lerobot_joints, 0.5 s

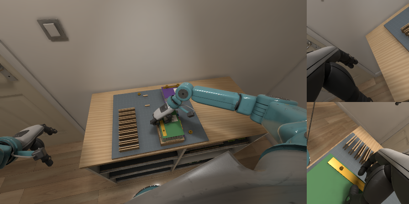R joints 39 51 -57 101 80 -57 -44, 395 -196 98, -4 -4 -100, 20 98 -5, 15, tips 18 26 107, 17 68 107, 6 44 67. L joints 15 32 -14 138 21 -102 33, 400 237 236, 0 0 -100, -100 0 0, 96, tips 15 12 123, 21 -106 124, 4 -106 125. Torso joints 372. Base. Head -23 50. Camera 118 -30 664, 59 -25 -77, -39 -92 0
{"right_j1.pos": 38.6, "right_j2.pos": 51.0, "right_j3.pos": -56.7, "right_j4.pos": 101.4, "right_j5.pos": 80.4, "right_j6.pos": -57.4, "right_j7.pos": -43.9, "right_grip.pos": 15, "right_thumb_x.pos": 17.6, "right_thumb_y.pos": 25.8, "right_thumb_z.pos": 106.7, "right_index_x.pos": 17.2, "right_index_y.pos": 67.6, "right_index_z.pos": 107.1, "right_middle_x.pos": 6.4, "right_middle_y.pos": 43.6, "right_middle_z.pos": 66.9, "left_j1.pos": 15.2, "left_j2.pos": 31.8, "left_j3.pos": -13.8, "left_j4.pos": 138.3, "left_j5.pos": 21.2, "left_j6.pos": -102.1, "left_j7.pos": 32.8, "left_grip.pos": 100, "left_thumb_x.pos": 15.2, "left_thumb_y.pos": 12.0, "left_thumb_z.pos": 123.1, "left_index_x.pos": 21.2, "left_index_y.pos": -105.7, "left_index_z.pos": 124.2, "left_middle_x.pos": 4.1, "left_middle_y.pos": -106.2, "left_middle_z.pos": 125.3, "t1.pos": 372.4, "forward.pos": 0.0, "left.pos": 0.0, "turn_left.pos": 0.0, "pan.pos": -23.2, "tilt.pos": 50.4}

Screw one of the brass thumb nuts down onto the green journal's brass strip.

{"right_j1.pos": 38.9, "right_j2.pos": 51.4, "right_j3.pos": -56.5, "right_j4.pos": 102.1, "right_j5.pos": 80.5, "right_j6.pos": -57.9, "right_j7.pos": -43.3, "right_grip.pos": 17, "right_thumb_x.pos": 17.5, "right_thumb_y.pos": 25.2, "right_thumb_z.pos": 106.7, "right_index_x.pos": 17.1, "right_index_y.pos": 68.4, "right_index_z.pos": 107.1, "right_middle_x.pos": 6.3, "right_middle_y.pos": 43.8, "right_middle_z.pos": 73.9, "left_j1.pos": 15.2, "left_j2.pos": 31.8, "left_j3.pos": -13.8, "left_j4.pos": 138.3, "left_j5.pos": 21.2, "left_j6.pos": -102.1, "left_j7.pos": 32.8, "left_grip.pos": 100, "left_thumb_x.pos": 15.2, "left_thumb_y.pos": 12.0, "left_thumb_z.pos": 123.1, "left_index_x.pos": 21.2, "left_index_y.pos": -105.7, "left_index_z.pos": 124.2, "left_middle_x.pos": 4.1, "left_middle_y.pos": -106.2, "left_middle_z.pos": 125.3, "t1.pos": 372.4, "forward.pos": -0.1, "left.pos": 0.0, "turn_left.pos": 0.0, "pan.pos": -23.1, "tilt.pos": 50.4}
